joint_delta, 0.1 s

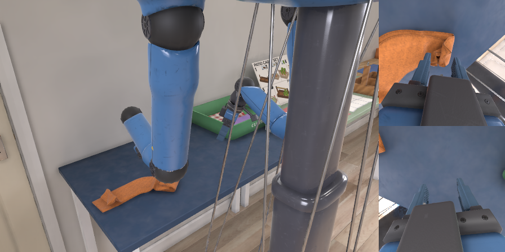R joints 12 -17 128 16 -96 -43, 385 -216 945, 30 22 -93, 58 -81 0, 60. L joints -11 7 94 21 -113 -33, 408 75 893, -28 -28 -92, -71 -58 40, 45. Torso joints 766. Base. Camera -395 552 1477, 72 -56 -41, -62 -78 -4

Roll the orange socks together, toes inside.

L402448610369528555505
